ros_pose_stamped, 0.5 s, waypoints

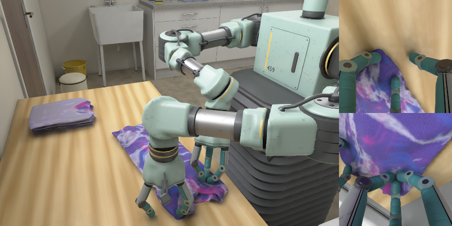R 450 173 21, 24 29 -92, -97 3 -24, 6, tips 0 -11 146, 10 6 146, -9 6 146. L 583 217 17, 0 0 -100, 98 19 0, 56, tips 0 36 146, 31 -19 147, -31 -17 146. Base. Camera 731 632 509, -31 -82 -49, -93 36 0
right_pose: {position: {x: 0.4502, y: 0.1729, z: 0.0207}, orientation: {x: -0.696, y: 0.692, z: 0.018, w: 0.193}}
right_gripper: {position: 0.0059}
right_thumb: {thumb_x: 0.0000, thumb_y: -0.0112, thumb_z: 0.1465}
right_index: {index_x: 0.0098, index_y: 0.0055, index_z: 0.1464}
right_middle: {middle_x: -0.0089, middle_y: 0.0055, middle_z: 0.1464}
left_pose: {position: {x: 0.5830, y: 0.2165, z: 0.0169}, orientation: {x: -0.635, y: -0.773, z: 0.000, w: 0.002}}
left_gripper: {position: 0.0560}
left_thumb: {thumb_x: 0.0000, thumb_y: 0.0357, thumb_z: 0.1465}
left_index: {index_x: 0.0315, index_y: -0.0193, index_z: 0.1466}
left_middle: {middle_x: -0.0308, middle_y: -0.0174, middle_z: 0.1464}
base: {forward: 0.0000, left: 0.0000, turn_left: 0.000}

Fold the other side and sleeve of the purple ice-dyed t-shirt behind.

right_pose: {position: {x: 0.4566, y: 0.1724, z: 0.0418}, orientation: {x: -0.698, y: 0.688, z: -0.002, w: 0.201}}
right_gripper: {position: 0.0138}
right_thumb: {thumb_x: 0.0000, thumb_y: -0.0108, thumb_z: 0.1468}
right_index: {index_x: 0.0188, index_y: 0.0115, index_z: 0.1514}
right_middle: {middle_x: -0.0091, middle_y: 0.0058, middle_z: 0.1466}
left_pose: {position: {x: 0.5836, y: 0.2168, z: 0.0156}, orientation: {x: -0.635, y: -0.772, z: -0.001, w: 0.001}}
left_gripper: {position: 0.0563}
left_thumb: {thumb_x: 0.0000, thumb_y: 0.0362, thumb_z: 0.1465}
left_index: {index_x: 0.0325, index_y: -0.0162, index_z: 0.1466}
left_middle: {middle_x: -0.0317, middle_y: -0.0183, middle_z: 0.1463}
